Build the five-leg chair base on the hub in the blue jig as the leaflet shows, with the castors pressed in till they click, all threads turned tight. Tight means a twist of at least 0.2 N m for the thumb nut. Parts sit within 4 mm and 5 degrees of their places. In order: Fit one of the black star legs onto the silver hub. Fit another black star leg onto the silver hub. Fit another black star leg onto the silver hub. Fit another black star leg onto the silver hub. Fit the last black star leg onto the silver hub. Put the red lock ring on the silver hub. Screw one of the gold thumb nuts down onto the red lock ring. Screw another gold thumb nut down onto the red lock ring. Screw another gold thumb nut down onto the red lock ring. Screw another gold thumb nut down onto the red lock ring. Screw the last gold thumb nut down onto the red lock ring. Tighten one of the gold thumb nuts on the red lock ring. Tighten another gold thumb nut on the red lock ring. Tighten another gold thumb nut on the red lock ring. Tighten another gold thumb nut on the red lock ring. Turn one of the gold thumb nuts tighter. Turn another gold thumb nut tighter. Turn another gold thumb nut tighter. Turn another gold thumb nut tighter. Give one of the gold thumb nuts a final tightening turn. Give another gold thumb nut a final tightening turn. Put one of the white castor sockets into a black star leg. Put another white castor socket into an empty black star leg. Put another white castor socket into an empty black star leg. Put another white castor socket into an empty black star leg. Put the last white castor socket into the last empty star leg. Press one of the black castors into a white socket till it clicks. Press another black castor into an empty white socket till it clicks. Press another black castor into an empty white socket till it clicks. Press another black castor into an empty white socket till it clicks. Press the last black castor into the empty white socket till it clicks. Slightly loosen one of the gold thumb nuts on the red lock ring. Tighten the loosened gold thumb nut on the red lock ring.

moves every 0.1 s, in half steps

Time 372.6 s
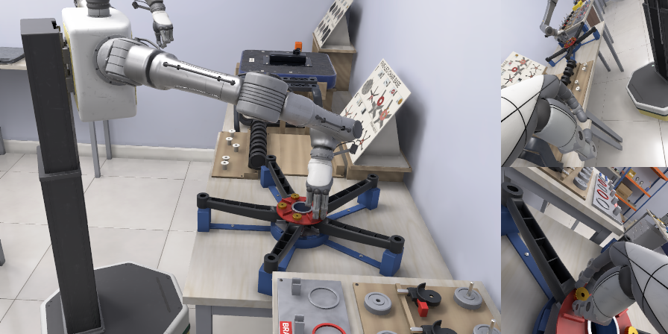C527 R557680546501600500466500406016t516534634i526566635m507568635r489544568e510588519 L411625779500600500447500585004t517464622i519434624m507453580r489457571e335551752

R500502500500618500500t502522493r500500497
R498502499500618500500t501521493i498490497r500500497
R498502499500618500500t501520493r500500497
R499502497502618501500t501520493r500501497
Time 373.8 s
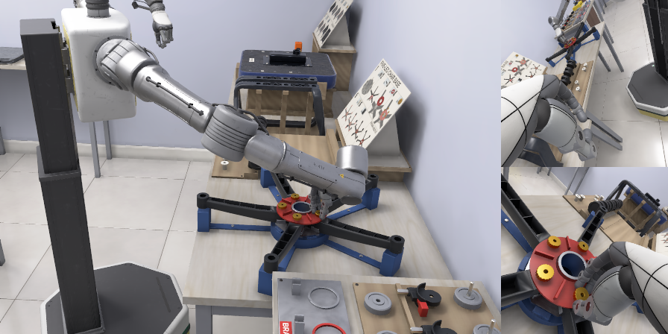C527 R557680546499600499484501599016t516534634i526565635m508567635r489547560e493601498 L411625779500600500447500585004t517464622i519434624m507453580r489457571e335551752

R499504497503602499500t501522492
R498502499503584499500t501522492
R498502499501568498500t501522492
R498502499501554498500t501522492
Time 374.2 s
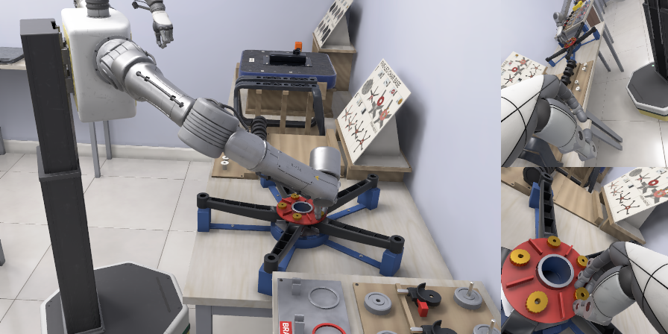C527 R557680546499600500540501592015t516534634i527565635m507567635r489547560e482594487 L411625779500600500447500585004t517464622i519434624m507453580r489457571e336551752

R498502499501542498500t501522492
R500502500501532498500t501521493i497492497
R501502498501518498500t501521493
Rt501521493
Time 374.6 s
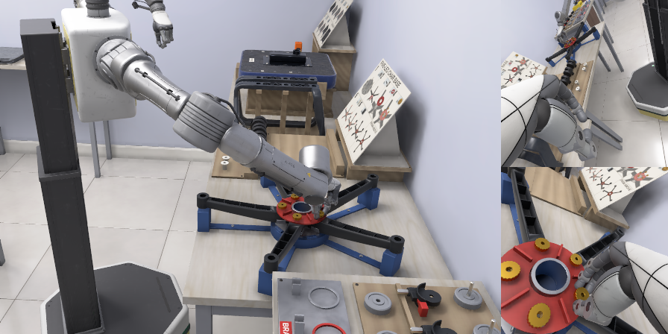C527 R556680546500600500556500583016t516534634i526565635m507567635r489547560e480590485 L411625779500600500447500585004t517464622i519434624m507453580r489457571e336551752

Rt501521493
R501502498500502500500t501521493
Rt501521493
Rt501521493
Rt501516495i498493498m499492497
Rt500506498i499498499m500497499
R501500498t500499500i500501500m500501500
R501498498
R499494497i500501500m500501500
R498476499500494500500t500499500i500501500m500501500
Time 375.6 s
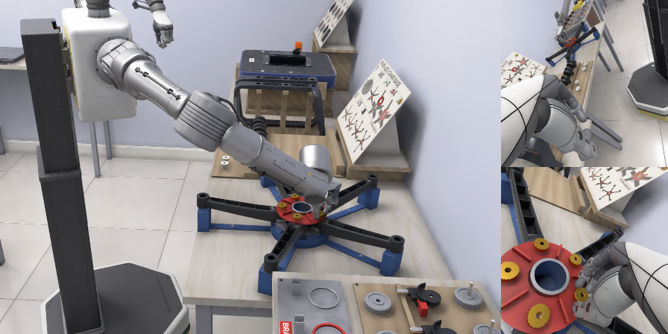C527 R557680546499600500556500583020t515532634i527568635m507569635r489547560e480590485 L411625779500600500447500585004t517464622i519434624m507453580r489457571e335551752

R497460501500482500500t500498500i500502500m500503500
R493468505500452500500t499495500i499506500m500505500r500499503
R490486510500420500500t499496500m500504500r500499505
R491498513500404500500t500498500i499504500r500499506
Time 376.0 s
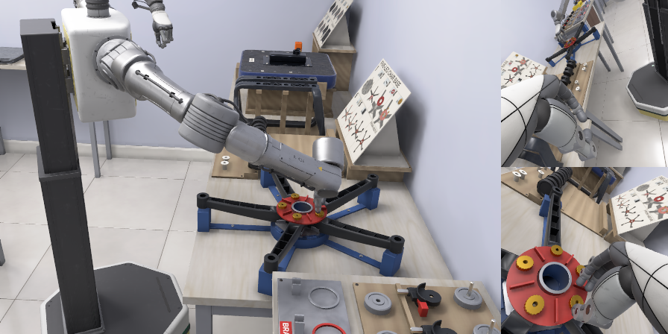C527 R555674547500600500516500599029t515528634i526573635m507573635r489546564e482591487 L411625779500600500447500585004t517464622i519434624m507453580r489457571e335551752

R492500514501400503500r500499506
R490500515499398502500r500499505
R489498517499396502500r500498504
R487498516499398502500
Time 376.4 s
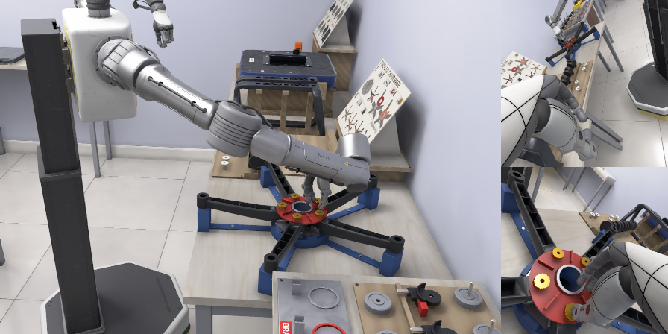C527 R554675550501600501444500583029t515528634i526573635m507574635r489544570e494599499 L411625779500600500447500585004t517464622i519434624m507453580r489457571e335551752

R488496514499398502500
R488498514497398501500r500500501
R490498515497398501500
R490498515497398501500
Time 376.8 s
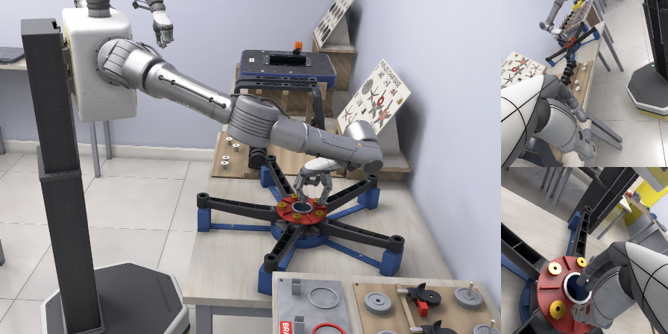C527 R552674553501600501403500522029t515528634i526573635m507574635r489544571e505600513 L411625779500600500447500585004t517464622i519434624m507453580r489457571e335551752

R490498515497398501500
R488498514496396500500
R488498514496398500500
R488498514497398501500
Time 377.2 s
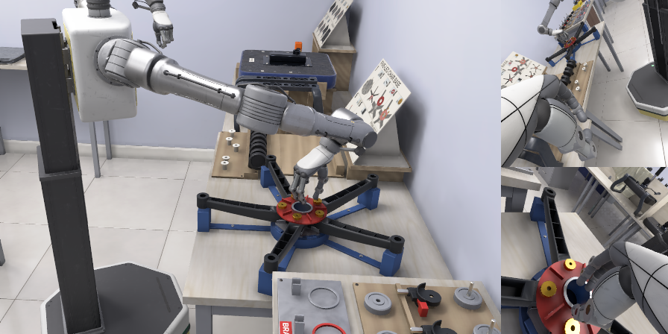C527 R549674556501600500414501449029t515528634i526573635m507574635r489544571e510595521 L411625779500600500447500585004t517464622i519434624m507453580r489457571e335551752

R488500514497398501500
R489500512497398501500
R491498513499398502500
R491496513500398500500
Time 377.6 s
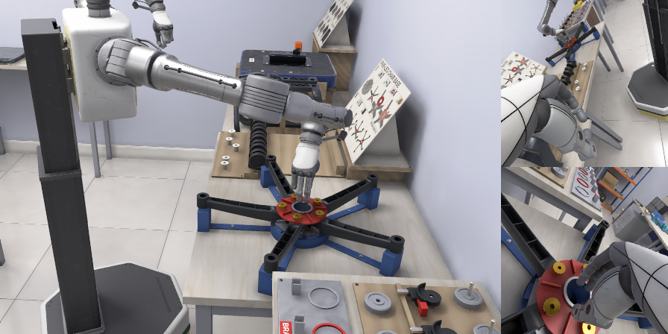C527 R548674559500600500473500404029t515528634i526573635m507574635r489544571e511589522 L411625779500600500447500585004t517464622i519434624m507453580r489457571e335551752

R489498512500398500500e494462485
R489498512500400500500
R489498512500400500500
R489500512500400500500
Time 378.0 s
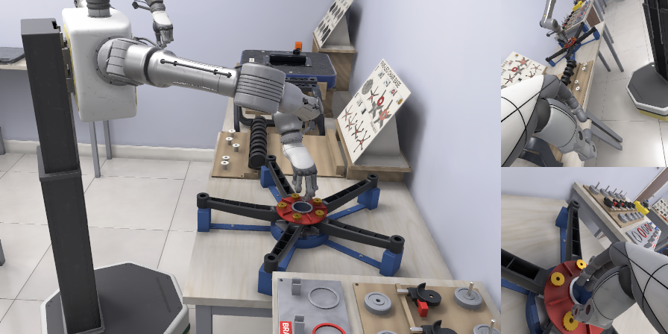C527 R545674562500600500547500412029t515528634i526573635m507574635r489544571e508581516 L411625779500600500447500585004t517464622i519434624m507453580r489457571e335551752

R489500512501400498500
R490498510501400498500
R488498509503400499500
R489498512502400501500
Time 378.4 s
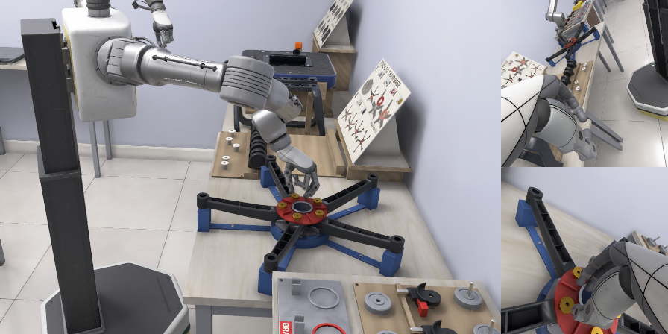C527 R543674565500600499595500468029t515528634i526573635m507574635r489544571e501575506 L411625779500600500447500585004t517464622i519434624m507453580r489457571e335551752

R490498510502400501500e455464453
R491498509503404499500e459466462
R491502509504410500500e469472474
R493510508504428500500e484486487
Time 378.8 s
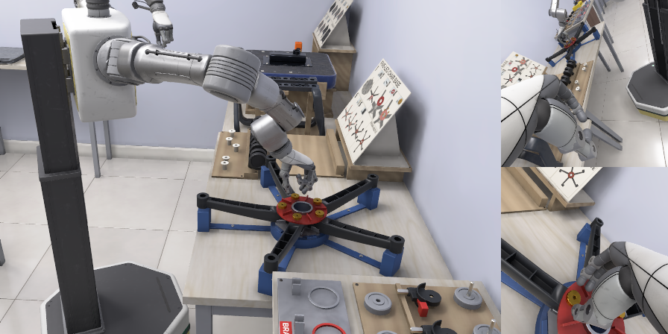C527 R541675568500600499593501537029t515528634i526573635m507574635r489544571e493568498 L411625779500600500447500585004t517464622i519434624m507453580r489457571e335551752

R498520504504450500500
R498528499504474502500
R501528498502492501500
R501516498
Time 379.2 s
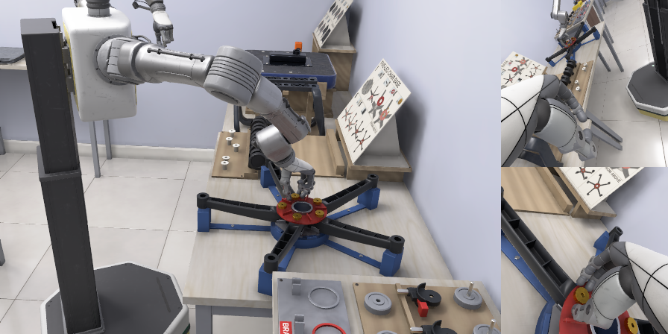C527 R541680569500600500585501553029t515528634i526573635m507574635r489544571e494569498 L411625779500600500447500585004t517464622i519434624m507453580r489457571e336551752

hold
hold
hold
R499502497t500501500i500498500m500499500
R499502497502504501500t501504500i500495500m500495500
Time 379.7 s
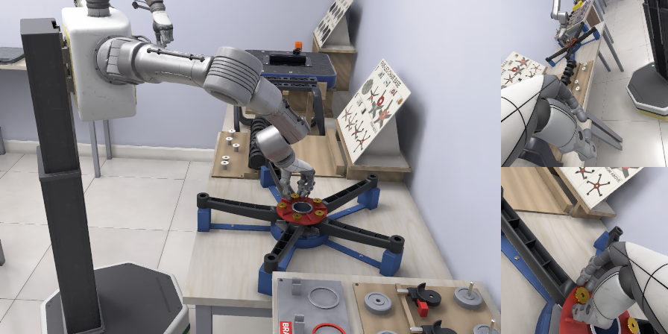C527 R541680569500600500585500552029t515528634i526573635m507573635r489544571e494570498 L411625779500600500447500585004t517464622i519434624m507453580r489457571e335551752

R499502497500508500500
R499502497500512500500i500494500m500495500
R499502497500514500500t501504500i499493499m500495500
R500502496500520500500i499493499m500501500
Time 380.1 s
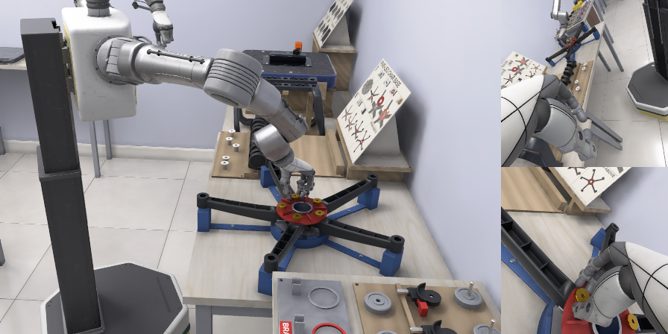C527 R541680569500600500589500545022t515531634i527570636m507568635r489544571e494571498 L411625779500600500447500585004t517464622i519434624m507453580r489457571e335551752

R498504495500536500500t500499500i499492499m500501500
R498504495500554500500
R500504496500578500500i498491499
R501504494498598499500i498490499e542542544
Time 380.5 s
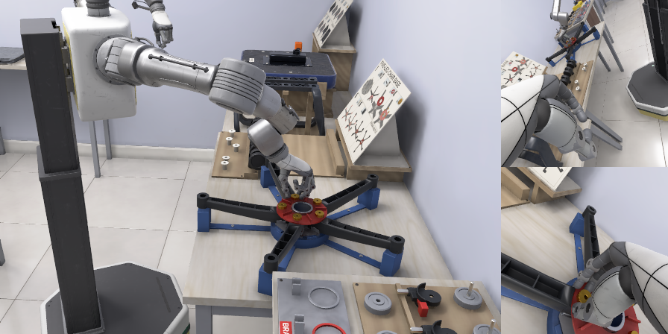C527 R541680570500600501600500502022t515530634i528565636m507570635r489544571e496576500 L411625779500600500446500584004t517464622i519434624m507453580r489457571e335551752

R501504489498608499500i498491499
R501504487497610501500i497491499
R498504483497612501500t500506499i497496498m499497499
R496504491499610502500t501514497i497493497m499494498r500500497e544548574
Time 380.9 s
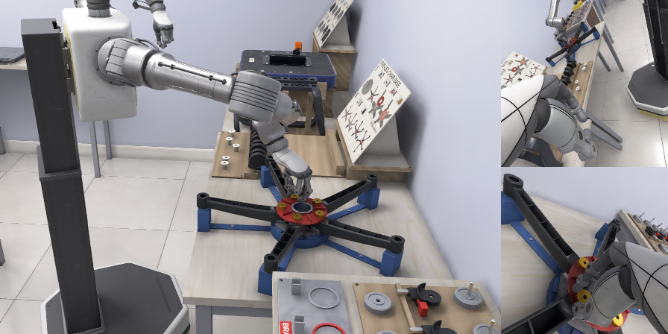C527 R542680569501600502571500430016t515532634i527560636m507569635r489544571e506585512 L411625779500600500447500585004t517464622i519434624m507453580r489457571e335551752

R494504494498610504500t502522493i497490495m499490496e538544569
R493504496498610504500t502521493i497488495r500500497
R493504496498608504500t502521493i497486495m499490497r500500497
R493504496499608502500t501519494r500500497e517530544
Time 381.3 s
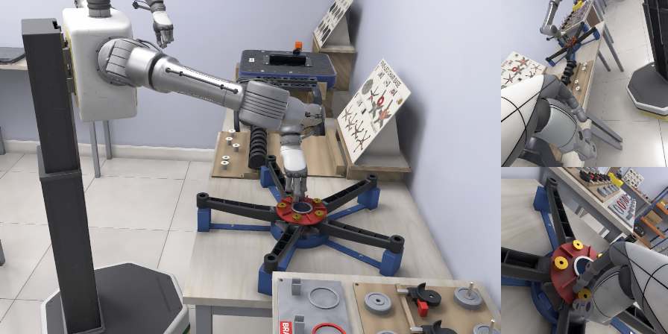C527 R542680569501600500499500400012t516535633i527558635m506569635r489544567e511594523 L411625779500600500447500585004t517464622i519434624m507453580r489457571e335551752

R492504498501608503500t501519493i496488495m500488495r500500497e515512538
R493504501502608501500t501519493r500500497e511512529
R492504502502608501500t501519493i496490496r500501497
R494504503502606501500t501519493r500501497
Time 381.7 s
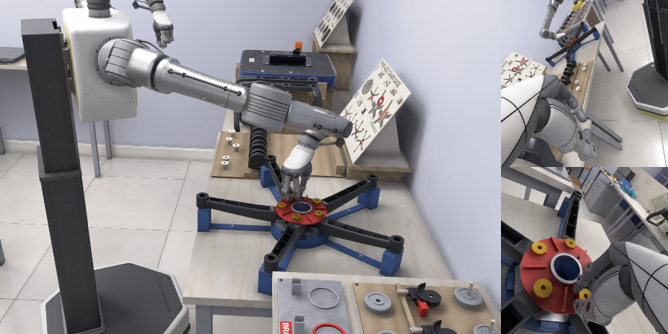C527 R542680568501600499428500430012t516535633i526557635m507570635r489544563e513596527 L411625779500600500447500585004t517464622i519434624m507453580r489457571e335551752

R494504503502594501500t501519494m499487495r500501497
R493502508502582501500t502519493m499487496
R493502512503566499500t501518494r499501498
R494502515503554499500t501518494r499502499
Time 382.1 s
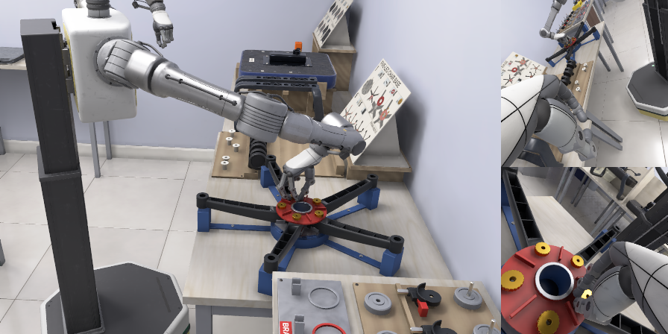C527 R542680566500600498402500478007t517538633i524551633m508571635r489545560e511601524 L411625778500600500447500585004t517464622i519434624m507453580r489457571e335551752

R494502515503542499500t501518494
R496502516503532499500t501518494i499495498r500501500
R496502516503520499500t501518494m499486496
Rt501518494
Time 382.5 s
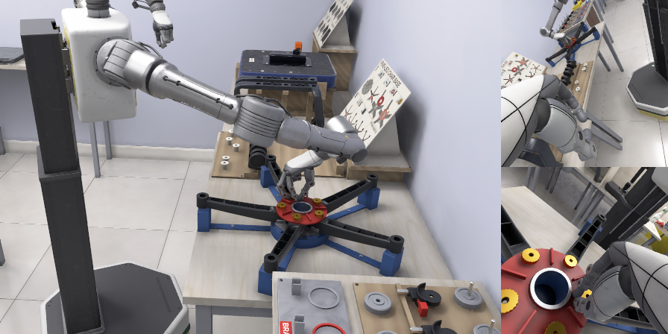C527 R542681566499600499400499497006t517538633i524549633m508571635r489547560e509603521 L411625778500600500447500585004t517464622i519434624m507453580r489457571e335551752

Rt501518493m498485496
Rt501518493
Rt501514495i499497498m499489497
Rt500505499i500499500m500496499
Rt500499500i500501500m501500500
Rm500501500
Rt500499500i500501500
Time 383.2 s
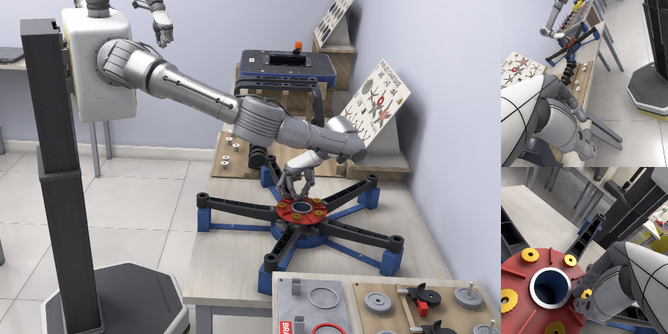C527 R542681567500600499400500498008t516537633i525551633m508573634r489547560e509603521 L411625778500600500447500585004t517464622i519434624m507453580r489457571e335551752

Rt500499500i500502500m500501500
Rt499496500i500504500m500503500
Rt499492501i501513502m499507501r500499503
Rt498489501i501518501m499507501r500497506
Rt498488502i501523502m498507502r501497507
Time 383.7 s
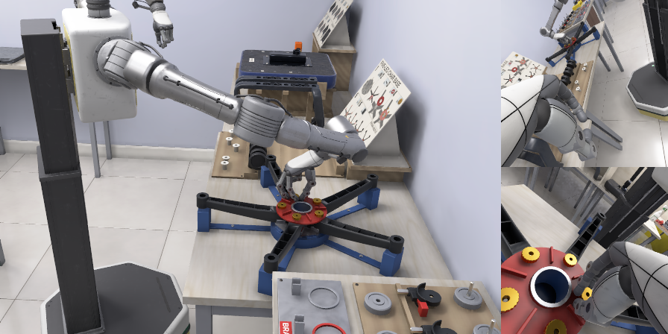C527 R542681567500600499400500498013t516536632i525554632m508576634r489545563e509602521 L411625778500600500447500585004t517464622i519434624m507453580r489457571e335551752

Rt498486502i502528502m498507502r500498507
Rt497484503i501529504r500499505
R497502505t499492502i499509502m500502502r500500504
Rt500499501i499498501m501496500
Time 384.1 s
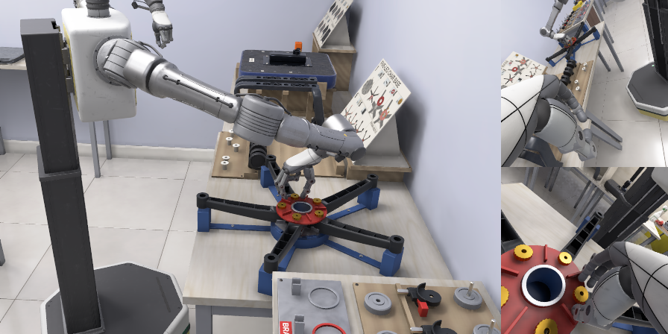C527 R541680569500600500400500497039t515527634i526582635m506582636r489543570e509603521 L411625779500600500446500584004t517464622i519434624m507453580r489457571e335551752

Rt500501501i500490501
R500500496i500495500m500493499
R500484496500498500500t500499500i500496500
R499468493500492500500t500506498i500498499m500496499r500500499
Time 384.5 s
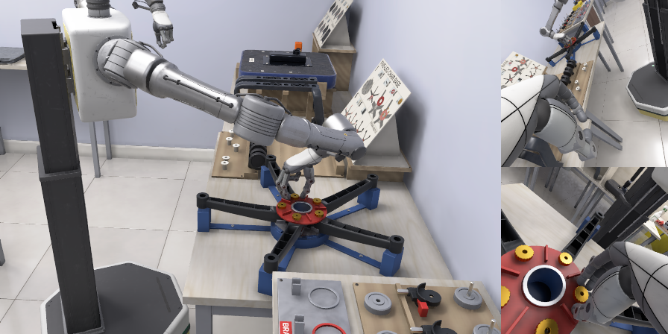C527 R542679569500600500400500497030t515529635i525575635m507575635r489544571e509602521 L411625779500600500447500585004t517464622i519434624m507453580r489457571e335551752

R499466481500464500500t500498500i500498500m500499500r500499500
R495478468499434502500r500499500
R496488461499416502500r500500501
R497496460500410500500t500499500r500501500
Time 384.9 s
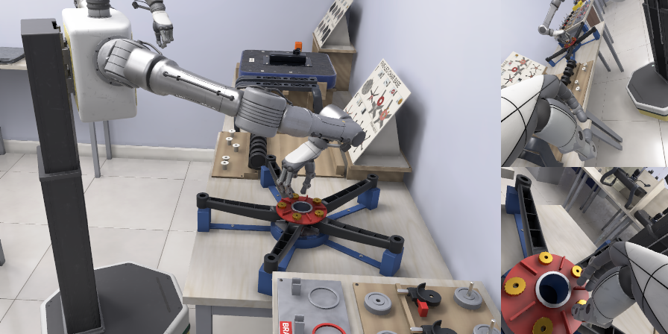C527 R541674563500600500410500456029t515528634i525573635m507574635r489543571e510596520 L411625779500600500447500585004t517464622i519434624m507453580r489457571e335551752

R496498457498408499500
R497498455498408499500
R496498457497408501500
R496498457497408501500
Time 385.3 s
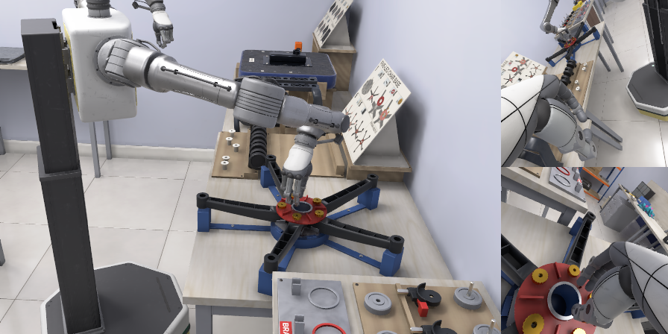C527 R541674554500600500458500409029t515528634i525573635m507574635r489544571e508589515 L411625779500600500447500585004t517464622i519434624m507453580r489457571e335551752

R496498457500408500500
R496500457500410500500
R497498460498414499500e464454453
R497500464498424499500
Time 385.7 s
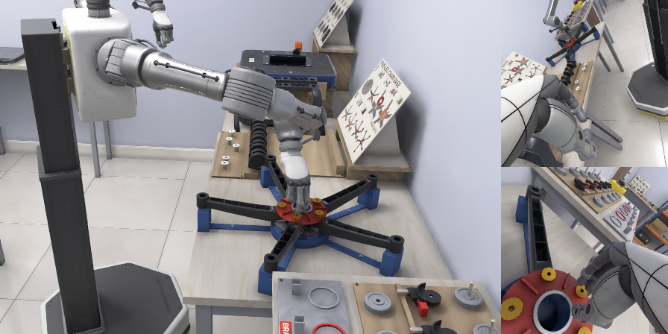C527 R541675546500600500516500401029t515528634i525573635m507574635r489544571e501580505 L411625779500600500447500585004t517464622i519434624m507453580r489457571e335552752

R497512473500444500500
R496526482500464500500
R497530489500482500500
R500526496
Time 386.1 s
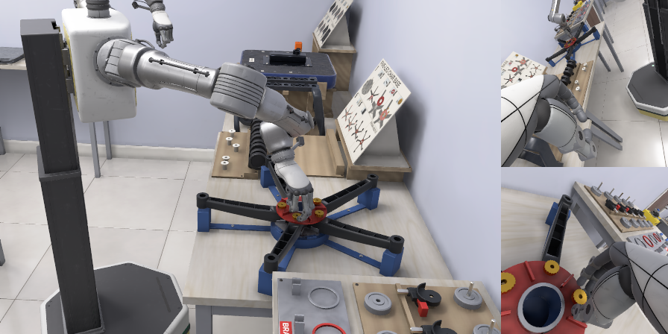C527 R540679541500600500552500415029t515528634i525573635m507574635r489544571e497578500 L411625779500600500447500585004t517464622i519434624m507453580r489457571e335552752

R499514497
hold
hold
Rt500499500
Rt500501500i500498500m500498500
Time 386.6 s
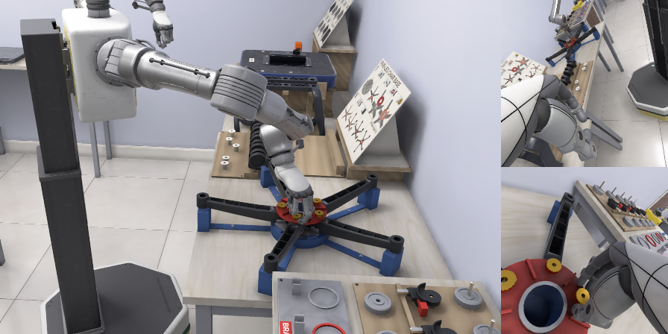C527 R541680541500600500552500415029t515528634i525573635m507574635r489544571e497579501 L411625779500600500447500585004t517464622i519434624m507453580r489457571e335552752

R496502500500502500500t501504500i500495500m500495500
R494502499500504500500
R496502500500508500500t501504500i500495500m500495500
R496502498500510500500t501504500i500495500m500495500
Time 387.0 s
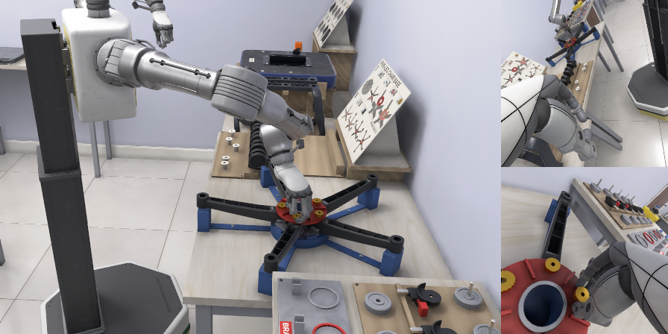C527 R540680541500600500549500413021t515532634i526569636m507569636r489544571e497579501 L411625779500600500447500585004t517464622i519434624m507453580r489457571e335552752

R498502499500514500500i500499500m500499500
R498504499500520500500t500501500i500499500m500499500
R498504499500534500500t501509497i499495498m500495497r500500499
R498504499500552500500t501517495i499491497m500490496r500500497
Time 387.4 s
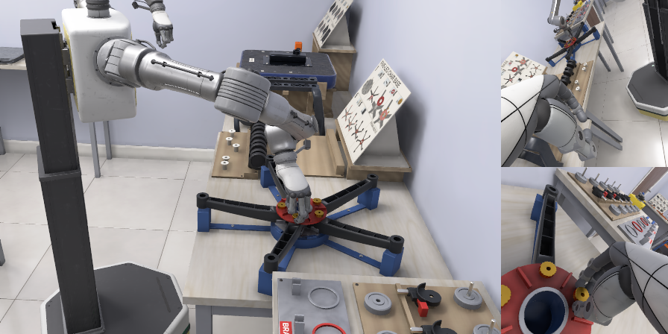C527 R540680541501600500531500405018t516533634i526567635m507569635r489544571e499581503 L411625779500600500447500585004t517464622i519434624m507453580r489457571e335552752

R498504499500576500500t502522493i498489496m499487495
R498502499500594500500t502520493r500500497
R499502497502602501500t502520493i498489497r500500497
R498502499502604501500t502520493r500500497
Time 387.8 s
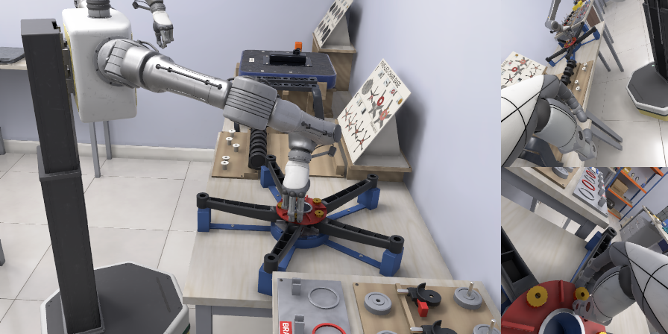C527 R540680541501600500464500407016t516534634i526566635m506567635r489544567e503587508 L411625779500600500447500585004t517464622i519434624m507453580r489457571e335552752

R498502499500602500500t502520493r500500497
R498504499500604500500t501520493r500501497
R498504499502604501500t501521493r500501497
R498504499502602501500t501520493r500501497
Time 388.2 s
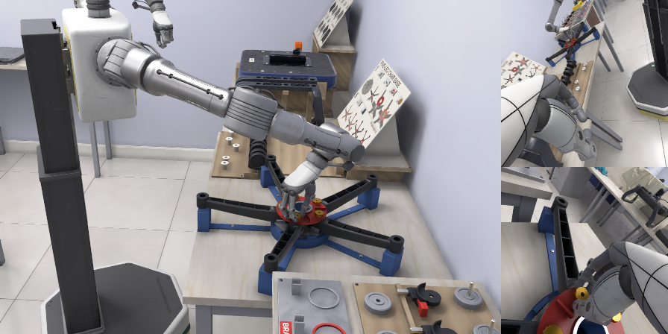C527 R540680541500600499410500457015t516534634i527565635m506566635r489545563e504594510 L411625779500600500447500585004t517464622i519434624m507453580r489457571e335552752

R498504499502592501500t501521493r500501497
R498504499502580501500t501521493e485512485
R498504499501566498500t501521493r500501499
R498504499501554498500t501521493
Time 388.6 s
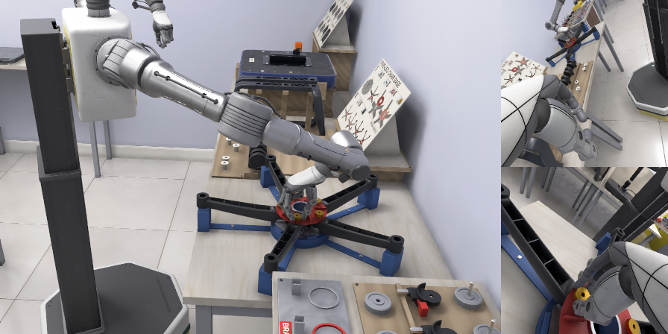C527 R540680541500600499400500509015t516534634i527564635m506567635r489546561e501596506 L411625779500600500447500585004t517464622i519434624m507453580r489457571e335551752

R497504501502544501500t501521493
R499504502502534501500t501521493
R499504502503520499500t501521493
Rt501521493
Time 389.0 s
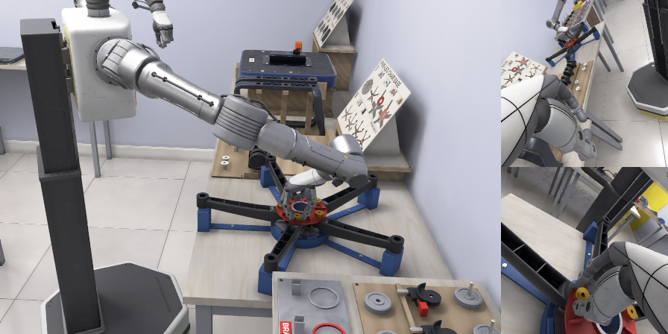C527 R540680541500600500404500528016t516534634i527564635m506567635r489546561e498597503 L411625779500600500447500585004t517464622i519434624m507453580r489457571e335551752

Rt501521493
R499504502t501521493
Rt501516495i498493498m500492497
R499502502t500506499i499498499m500497499
R499500502t500499500i500501500m500501500
R499498502500502500500
R499494502500498500500t500499500i500501500m500501500
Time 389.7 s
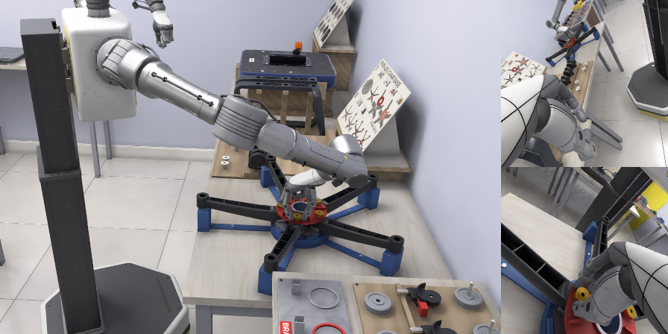C527 R540680541500600500404500528019t516532634i528566635m506569635r489546561e498597503 L411625779500600500447500585004t517464622i519434624m507453580r489457571e335551752

R499490502500474500500t500499500
R499484502500450500500t500497500i499503500m500503500
R499488502500440500500i499503500m500504500
R499494502500440500500t500498500i499503500m500503500
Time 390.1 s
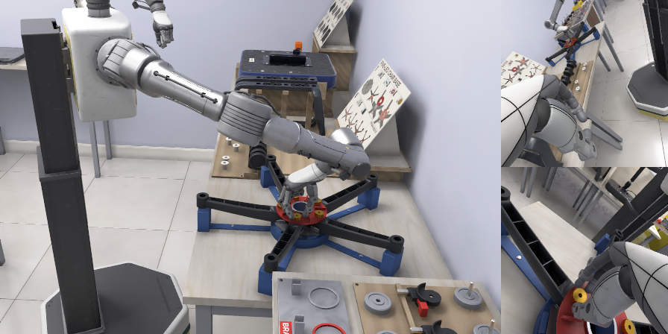C527 R541678541501600500400501498024t515530634i527569635m506571636r489546561e501595506 L411625779500600500447500585004t517464622i519434624m507453580r489457571e335551752

R497498501499438502500i500503500m500501500r500499502
R498498499497438501500i500502500r500499506
R498500499498438499500i499502500r500499506
R497504501500440500500i499501500m501500500r500499506
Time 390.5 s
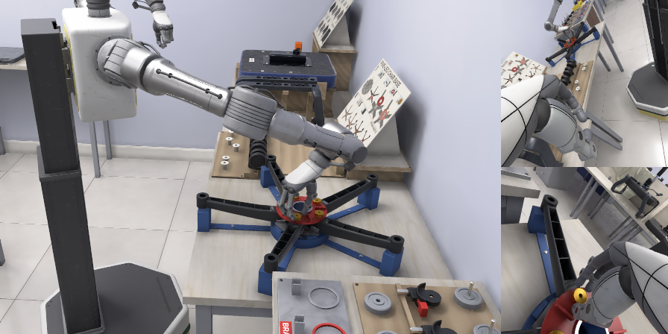C527 R540679541501600500411500454027t515529634i527572635m506572636r489545565e503593509 L411625779500600500447500585004t517464622i519434624m507453580r489457571e335551752

R497508501500462500500r500499505
R498512499r500499504
hold
hold
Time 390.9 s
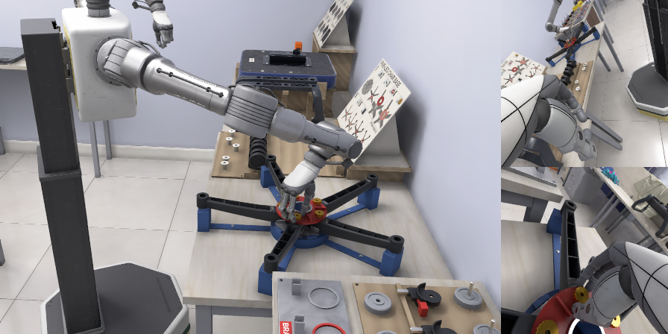C527 R540680541500600500421500439026t515530634i526572635m507572635r489544571e504593510 L411625779500600500447500585004t517464622i519434624m507453580r489457571e335551752

Rt500500501i500498500m500498500r500500501
Rt501504500i500495500m500495500
hold
R498504499t501505500i500495500m500495500
Ri499500500m499500500
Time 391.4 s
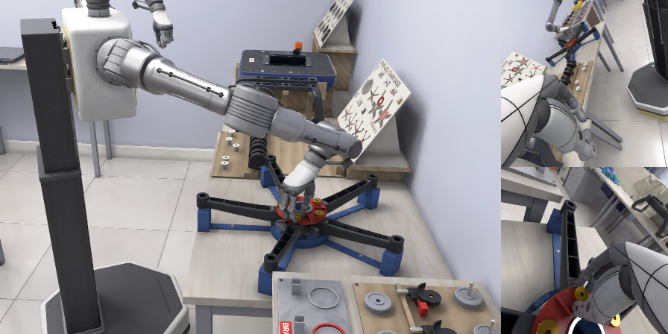C527 R540680541501600500420501439020t516533634i526569636m507568636r489544572e504593510 L411625779500600500447500585004t517464622i519434624m507453580r489457571e335551752

Rt500501500i499498500m500499500
Rt501515495i498491497m500493497r500500498
R499504497499500502500t503529488i498483494m500485493r500500497
Rt504538482i497478491m499481491r500500497
Rt504537482r500500497
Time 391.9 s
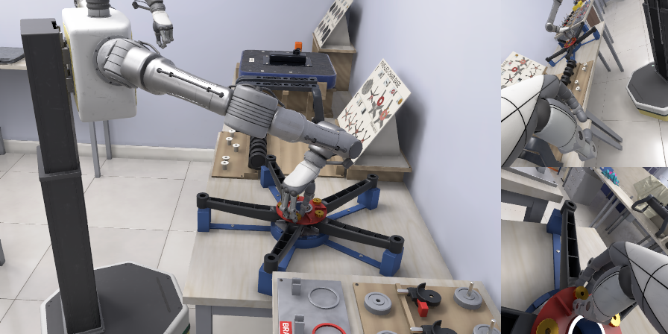C527 R540680542500600500421500439015t516536634i527568635m507567635r489544569e504593510 L411625779500600500447500585004t517464622i519434624m507453580r489457571e335551752

Rt504536483i496478492m498481491r500500497
Rt504536483r500500497
Rt504536483r500500497
Rt504536483m501484492r500501497
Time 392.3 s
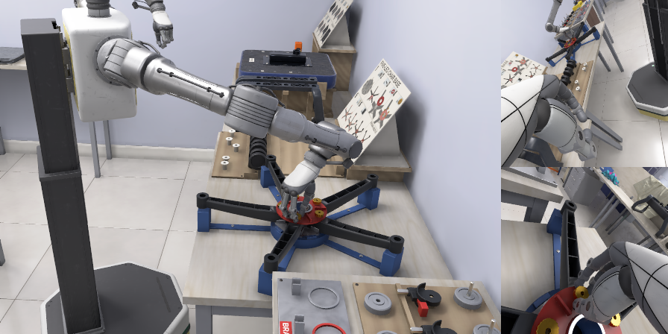C527 R541680542500600500421500439013t516536634i528567636m504565634r489544565e504593510 L411625779500600500447500585004t517464622i519434624m507453580r489457571e335551752

Rt503534484i495480492m502485493r500501497
Rt503533485i495481492r500501497
Rt503532485m500486493
Rt503531487i495482493r500501498
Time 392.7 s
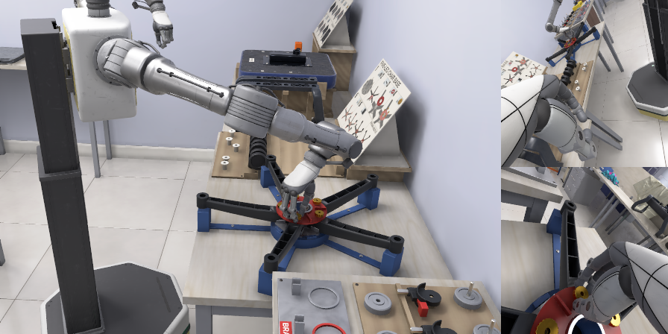C527 R540680542500600500421500439014t516536634i527567636m506565635r489545561e504593510 L411625779500600500447500585004t517464622i519434624m507453580r489457571e335551752

R497502496t502530487m499487494
R496502498t502530487r500502499
Rt502530487i496482493
Rt502531487
Rt502531487m501487494
Rt502531487
Rt502531487
R496502498t502531487
R494502499t502531487
Rt502531487
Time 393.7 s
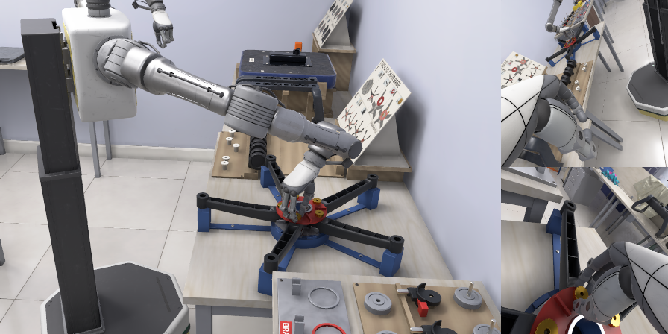C527 R540680541500600500421500439015t516535634i527567636m507565635r489547560e504593510 L411625779500600500447500585004t517464622i519434624m507453580r489457571e335551752

Rt502531487
Rt502531487m499488495
Rt502531487
Rt502531487
Rt502531487
R493502501t502531487
Rt501530487
Rt501530487
Rt501530487
Rt501531487
Rt502532486i496481492m500488494
R493502501t501532486
R491502500t501532486
Rt501533486
Rt502534485
Rt502535484i496480492
Rt502535484
Rt502535484
R490502501t501535484
Rt501534484
